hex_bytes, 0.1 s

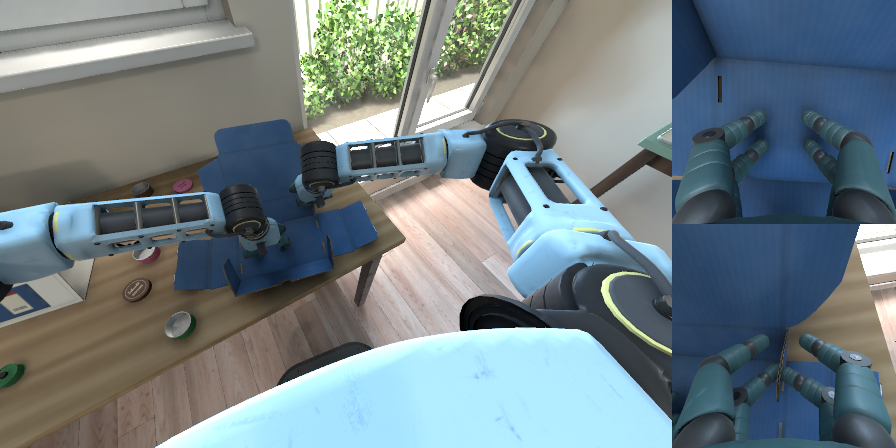R -67 454 411, -18 86 48, 94 0 34, 30, tips 19 -23 131, 19 24 131, -19 3 124, -19 -10 131. L -177 513 288, -8 97 23, 94 -1 34, 36, tips 19 26 131, 19 -26 131, -19 -25 131, -19 31 132. Base. Head -20 55. Camera 536, 0 82 57, 100 0 0

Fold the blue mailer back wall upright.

79780A8057FB85B7FDBA8800800800800800800800800800800800800800800800800800800AD18008008008008008008007ED80A800800800800800800800800
